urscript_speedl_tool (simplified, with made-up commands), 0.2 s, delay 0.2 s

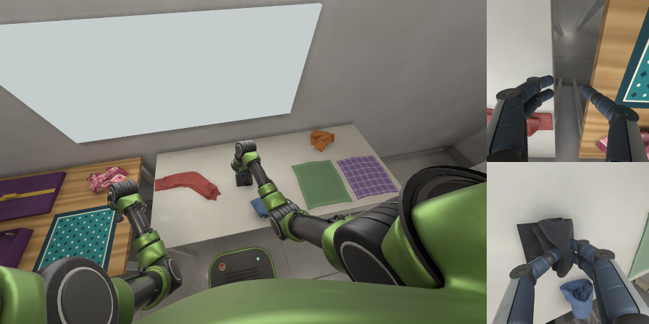R 24 835 461, 34 94 7, 92 -35 20, 2, tips 0 -14 145, 12 5 147, -12 5 147. L -522 818 244, 0 100 0, -99 0 -15, 42, tips 0 30 145, 12 -29 147, -12 -29 147. Base. Head -11 57. Camera 1701, 0 84 54, 100 0 0

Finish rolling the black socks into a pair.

right: speedl(in_tool([-0.001, -0.055, 0.009, -0.41, 0.09, -0.09]), a=5)
right: rq_move(255)
right: set_thumb([0.000, 0.000, 0.000])
right: set_index([0.000, 0.000, 0.000])
right: set_middle([0.000, 0.000, 0.000])
left: speedl(in_tool([0.000, 0.000, 0.000, 0.00, 0.00, 0.00]), a=5)
left: rq_move(169)
left: set_thumb([0.000, 0.000, 0.000])
left: set_index([0.000, 0.000, 0.000])
left: set_middle([0.000, 0.000, 0.000])
set_base([0.000, 0.000, 0.00])
set_head([0.00, 0.00])
